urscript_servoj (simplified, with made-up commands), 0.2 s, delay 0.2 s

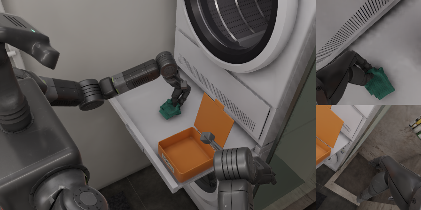R joints 56 69 -45 125 -121 82 -131, 431 -297 199, 0 0 -100, 100 0 0, 96, tips 15 -12 123, 21 106 124, 4 106 125, -13 107 122, -28 104 102. L joints 46 15 -27 72 24 -88 16, 579 184 30, -26 2 -96, -96 7 26, 3, tips 16 -37 124, 23 -55 127, 4 -55 125, -13 -50 122, -28 -52 109. Torso joints 360. Base. Camera -19 -526 932, 41 58 -70, 82 -57 1
right: servoj([0.9731, 1.2036, -0.7845, 2.1841, -2.1106, 1.4385, -2.2920])
right: rq_move(0)
right: set_thumb([0.015, -0.012, 0.123])
right: set_index([0.021, 0.106, 0.124])
right: set_middle([0.004, 0.106, 0.125])
right: set_ring([-0.013, 0.107, 0.122])
right: set_little([-0.028, 0.104, 0.102])
left: servoj([0.8101, 0.2570, -0.4683, 1.2576, 0.4266, -1.5403, 0.2781])
left: rq_move(248)
left: set_thumb([0.016, -0.037, 0.124])
left: set_index([0.023, -0.055, 0.127])
left: set_middle([0.004, -0.055, 0.125])
left: set_ring([-0.013, -0.050, 0.122])
left: set_little([-0.028, -0.052, 0.109])
set_torso([0.360])
set_base([0.000, 0.000, 0.0000])

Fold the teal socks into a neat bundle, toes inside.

right: servoj([0.9732, 1.2033, -0.7846, 2.1833, -2.1104, 1.4384, -2.2926])
left: servoj([0.8291, 0.2468, -0.4703, 1.2174, 0.4244, -1.5208, 0.2684])
left: rq_move(172)
left: set_thumb([0.015, -0.023, 0.125])
left: set_index([0.021, -0.068, 0.125])
left: set_middle([0.004, -0.067, 0.125])
left: set_ring([-0.012, -0.065, 0.121])
left: set_little([-0.028, -0.067, 0.109])
